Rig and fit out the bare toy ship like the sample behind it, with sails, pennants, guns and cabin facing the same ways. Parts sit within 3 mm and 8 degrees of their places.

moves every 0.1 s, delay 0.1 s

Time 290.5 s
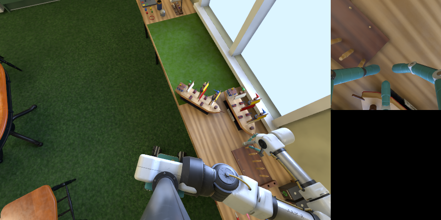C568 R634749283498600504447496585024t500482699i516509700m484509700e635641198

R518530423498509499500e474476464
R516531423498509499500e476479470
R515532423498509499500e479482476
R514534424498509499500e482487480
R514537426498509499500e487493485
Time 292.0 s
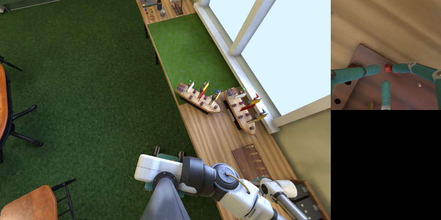C568 R647783225500600500468500595024t500482699i516509700m484509700e622633180

R499503502
R499509503
R499516504500499500500
R499521504
R498521503
R498517502
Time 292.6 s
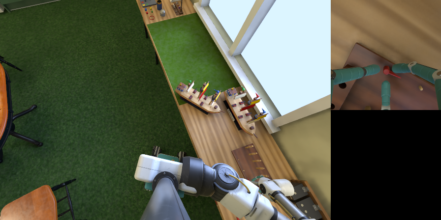C568 R647788226500600500468500595024t500482699i516509700m484509700e624636182

R498511500
R499505500
hold
hold
hold
hold
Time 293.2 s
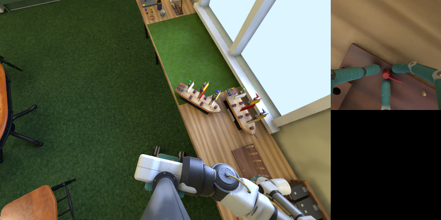C568 R647792227500600500468500595024t500482699i516509700m484509700e627639184

hold
R498499501
R498499502
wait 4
Rt500502501i498499501m502499501
hold
hold
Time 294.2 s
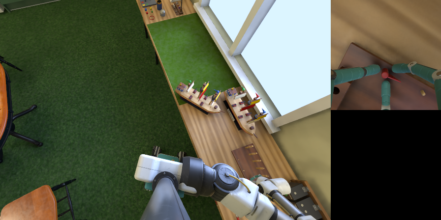C568 R647792227500600500468500595024t500482700i516509700m484509700e627640185

Rt500502500i497498499m503498499
Rt500503500i496498499m504498499
hold
Rt500503500i497499500m503498500
Rt500503500i497499500m503498500
Rt500504500i497498500m503498500
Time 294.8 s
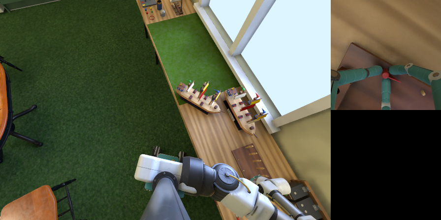C568 R647792227500600500468500595013t500487700i511506700m489506700e627640185

Rt500505499
Rt500505498i497498499m502499499
Rt500505498i496497498m504498498
Rt500505498
hold
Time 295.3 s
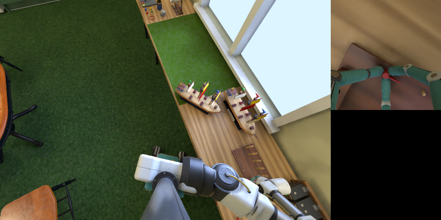C568 R647792227500600500468500595009t500489700i509506700m491505700e627640185

Ri497496499m504498499
R498498501
R498490501e498497498
R498480503e494491494
R495465513500499500500e491484492
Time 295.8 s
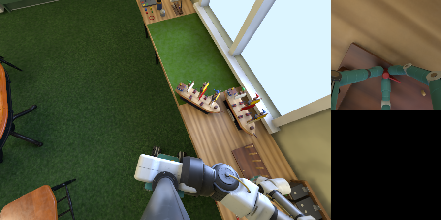C568 R647792227500600500468500595008t500489700i510505700m492505700e626639184

R491455526500497500500e491481493
R485450543500495500500e495483498
R481451556500493500500e501490505
R478454565500492500500e508498512
R476457569500492500500e512506515
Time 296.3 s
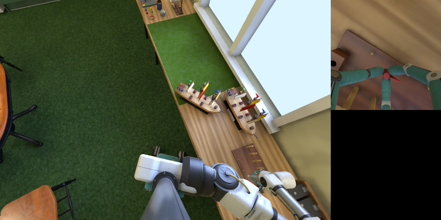C568 R644776238500600500463500593008t500489700i510505700m492505700e623633181

R476459572500491500500e517512521
R475462573500491500500e521517527
R475463574500491500500e524520533
R474464574500491500500e525524537
R474464574500491500500
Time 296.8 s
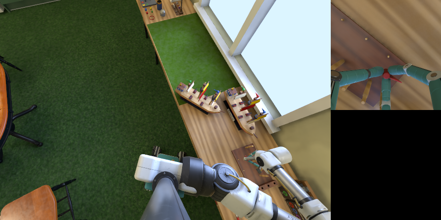C568 R635760266500600500453500588008t500489700i510505700m492505700e629637189

R472465573500491500500
R471465573500491500500
R469465572500491500500
R467464571500491500500
R465464570500491500500
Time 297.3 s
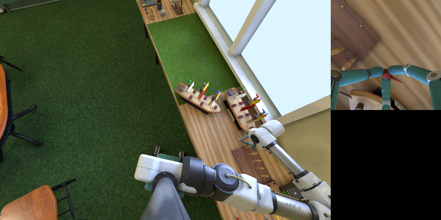C568 R624746295500600500442501581008t500489700i510505700m492505700e639647209

R464464569501491500500
R462464568501491500500
R460464566501491500500e501514576
R458464566500491500500
R457463565500491500500
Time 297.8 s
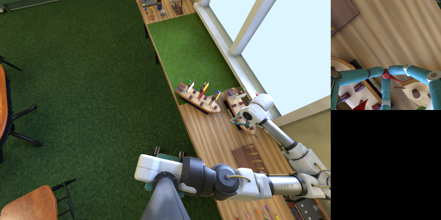C568 R610732323500600500432500573008t500489700i510505700m492505700e644657238

R456464564500491500500
R455464563501491500500
R453464562501491500500
R452465561501491500500
R451466561501491500500
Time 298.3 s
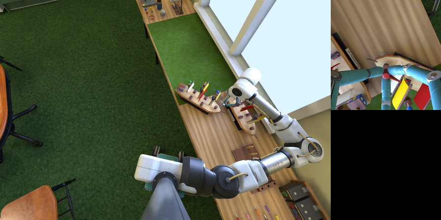C568 R595720346500600500424500565008t500489700i510505700m492505700e638659270

R451468562501491500500e461488569
R451471562501491500500
R451477561501491500500e456475559
R455485557501492500500e456478552
R465496544501494499500e465485538
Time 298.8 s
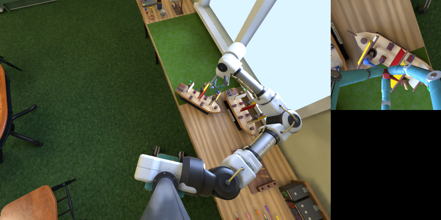C568 R574707373500600500416500554008t500489700i510505700m492505700e622654298

R477506528
R488508513501498500500
hold
hold
R499500499
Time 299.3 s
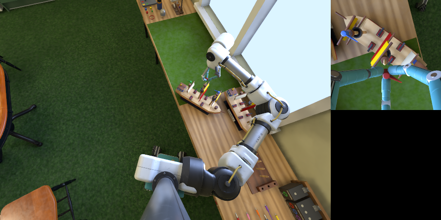C569 R566707385500600500413500550008t500489700i510505700m492505700e613651308

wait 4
R498498498
hold
hold
R499498498
hold
hold
hold
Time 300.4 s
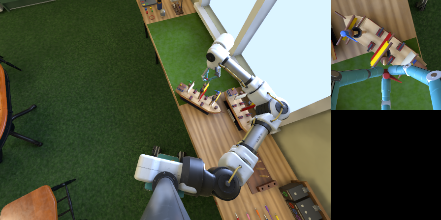C569 R566708385500600501413500549008t500489700i510505700m492505700e613651308

R499504498500502501500
R501510496501504502500
R502515495501505503500
R502515495501505503500
R500514497
R499512498
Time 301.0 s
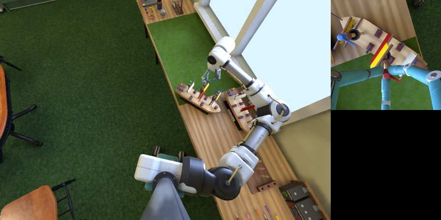C568 R566711384497600501415497553008t500489700i510505700m492505700e615654306

R496509501
R494507502
R493504503
R494503502501500500500
R496501501502500502500
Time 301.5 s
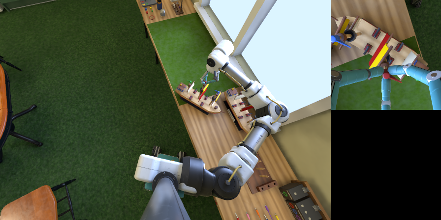C568 R565716384496600502416496554008t500489700i510505700m492505700e615656306

R498500499502500503500
R501500497503500504500
R502499496504500505500
R503500496504500506500
R503500496504500505500
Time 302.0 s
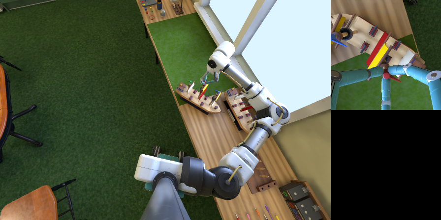C569 R565716385492600505416491554008t500489700i510505700m492505700e617657303

R502500497
R501499498501500502500
hold
R498499499
hold
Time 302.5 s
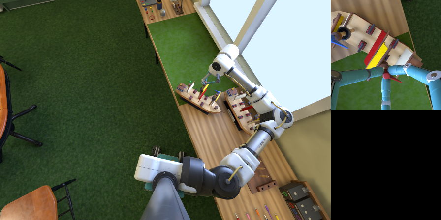C568 R566717384487599508417485554008t500490700i510505700m492505700e620659300

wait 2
R499499499t500501500i497498499m503498499
R500499498i499499500m501499500
Rt500499500i501500500m499500500
R501499498i501501500m499501500
R500499498t500498500i502501500m498501500
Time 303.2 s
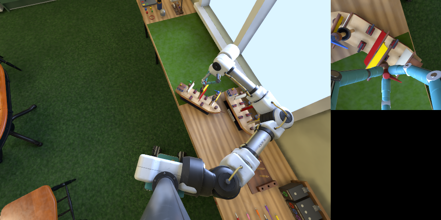C568 R566717384487599508417485554010t500489700i511505701m491506700e621659300

R500499498t500497500i502501500m498502500
Rt500494500i505503500m495503500
R499497498t500490499i508505499m491505499
R499491499t500486499i511507499m487507499
R500482498t500484500i513509499m485508500
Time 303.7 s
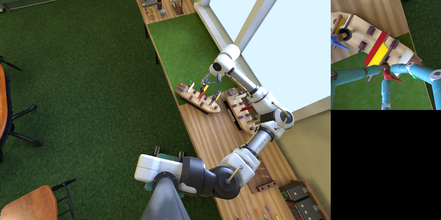C568 R566717384487599508417485554022t500482700i516508700m486509700e621659299

R501468492499500497500t500486500i512508500m487507500
R503458484497500494500t500492500i508505500e501475500
R506456476495500491500
R508462472493500490500
R507478475494500491500
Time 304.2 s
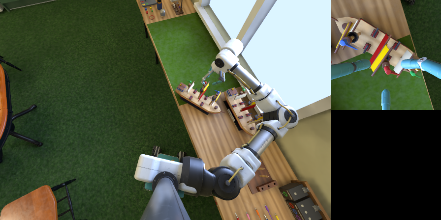C568 R568705380492600506417490554059t500464699i531518700m469518699e621652299

R505492482495500494500
hold
hold
R499500498
hold
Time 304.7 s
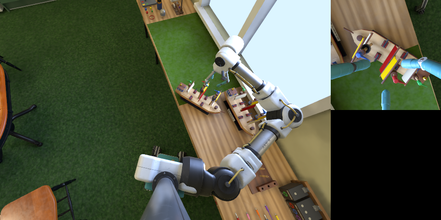C568 R571701373500600500416500554060t500464699i531518700m469518699e621648299

hold
R496500504500499500500t500505500i495497500m505497500
R492501511500498500500t500511500i490494500m510494500
R486508523500497500500t500512500i489494500m510494500
R482515531501496499500t500512500i489494500m510494500
R484520528t500502500i496498499m503498499
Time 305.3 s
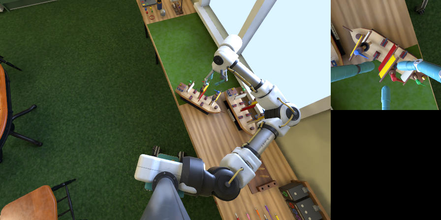C568 R569701376500600499415500553040t500474699i523513700m477513699e619649302

R489519519501498500500t500505499i493496498m508496498
R494513509501499500500t500503500i498499500m503498500
Rt500504499i496497499m503498499
Rt500500501i501500501m499501501
Rt500501500i498499500m501499500
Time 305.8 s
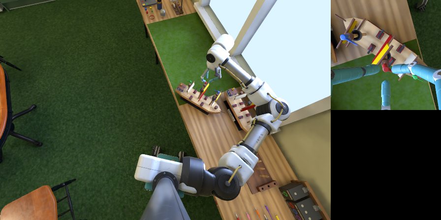C569 R566708384500600500414500550023t500481699i515509699m485509699e614652307

Rt500504499i495497499m506497499
Rt500501500i499499500m501500500
R498500500498500498500i502501501m498501501
R497502501496499495500i504503501
R496507502493499493500e483494516
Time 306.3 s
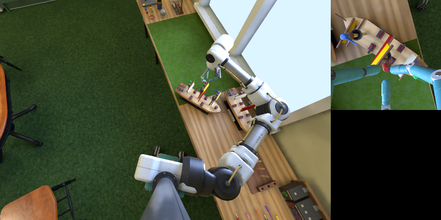C568 R566709384501600499414501550021t500482699i514508699m485509699e613652307

R495513502492498491500
R496517501493499492500
R498519499
R500516498e498497502
hold
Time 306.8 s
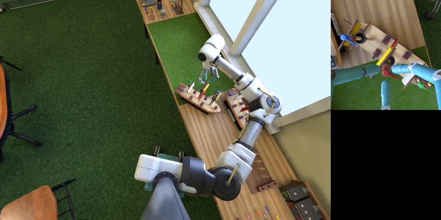C569 R566715384511599491414514548023t500482699i516509699m484509699e607651313

hold
hold
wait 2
R499499499t500502501i498499501m502499501
hold
hold
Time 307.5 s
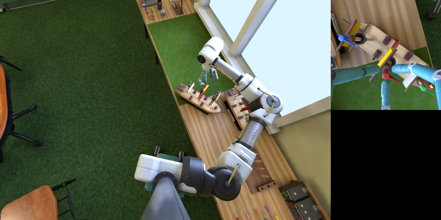C569 R566717384511599490414514548023t500482699i516509699m484509699e607650313

Rt500502500i498498500m502499500
Rt500503500i498498500m503498500
Ri498498500
Rt500503500i497499500m503498500
Rt500503500i497499500m503498500
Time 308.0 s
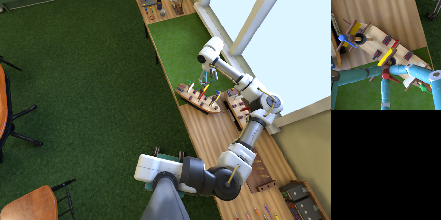C569 R566717384511599491414514548014t500487700i512507700m489506700e607651313

Rt500503499i497498499m503498499
Rt500503499i497498499
Rt500504499i496498499m504498499
Rm504498498
Ri497498499
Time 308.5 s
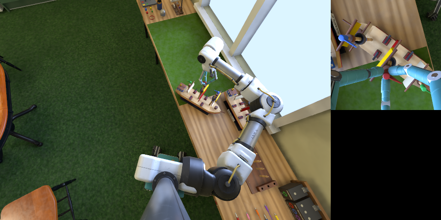C569 R566717384511599491414514548009t500490700i510506700m491505700e607651313

Ri496497499m505498499
R500498498503500503500m504498499
R502497497508501509500i496496498
R503496496510502512500
R502497496508503510500
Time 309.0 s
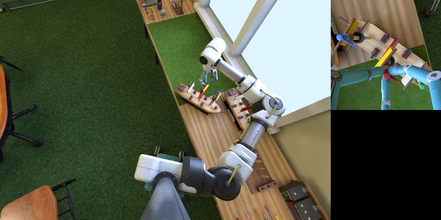C569 R566717384506600495413508549008t500490700i510505700m491505700e610651311

R499498498504503505500
R495498501
R493498503501501501500
R493499502
R495499501501500501500
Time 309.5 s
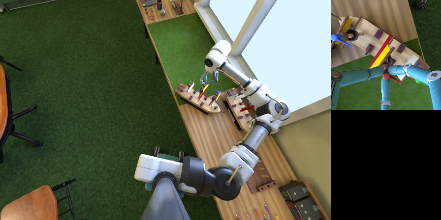C569 R565717384499600500415499552008t500490700i510505700m491505700e614653307

R498500500502500502500
R500500499503500504500
R502500497504500505500
R503500495504500506500
R503500495504500506500
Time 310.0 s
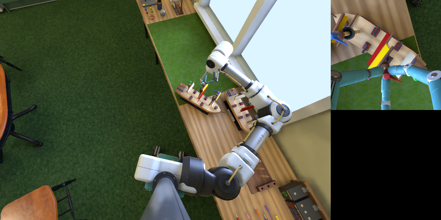C568 R565717385495600504415494552008t500490700i510505700m491505700e616654305

R503500496
R501499497502500503500
hold
hold
hold
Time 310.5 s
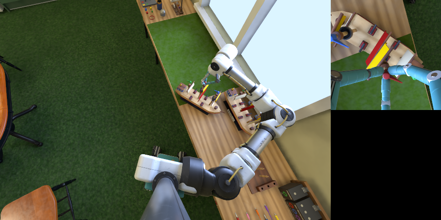C568 R566717384490599507415488551008t500490700i510505700m491505700e620655301

R499499499t500501500i497498499m501499500
R500499499i499499500m501500500
R500499498t500499500i501500500m499500500
R500499498i501501500m499501500
R500499498t500498500i502501500m498501500
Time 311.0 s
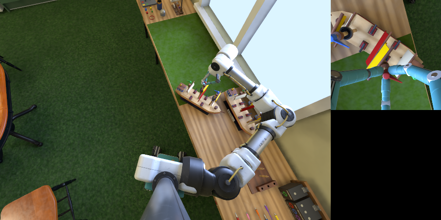C568 R566717384489599507415487551010t500489700i511505700m490506700e620655300

R500499498t500497500i502501500m498501500
Rt500494500i505503500m495503500
R499497498t500490499i508505499m491505499
R499491499t500487499i512508499m488507499
R499483498500500499500t500484499i514509499m486508499
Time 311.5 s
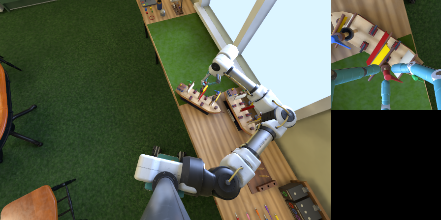C568 R566717383489599507415487552027t500480700i517509700m483510700e621655300

R501469492499500497500t500486500i512508500m487507500
R504457484497500495500
R507455476495500493500e503473495
R509461471494500493500m499501500
R507478475495500493500
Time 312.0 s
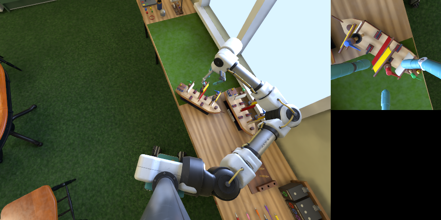C568 R568704378495600504415493552059t500464699i531518699m469518700e621649300

R505491482
R502500490498500497500
hold
R499500498
hold
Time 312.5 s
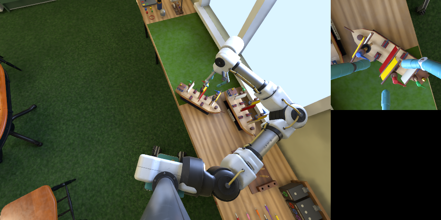C568 R571701373500600500415500552060t500464699i531518699m469518700e622645298

hold
hold
hold
hold
hold
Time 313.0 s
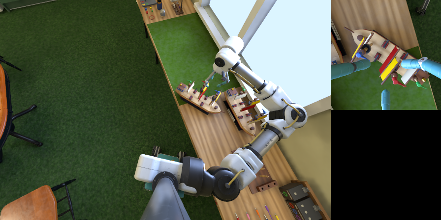C568 R571701373500600500415500552060t500464699i531518699m469518700e622645298

hold
hold
hold
hold
hold
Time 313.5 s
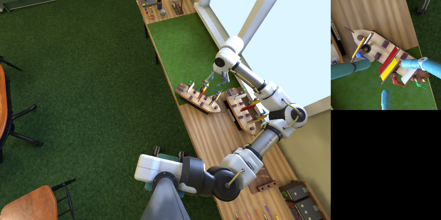C568 R571701373500600500415500552060t500464699i531518699m469518700e622645298

done
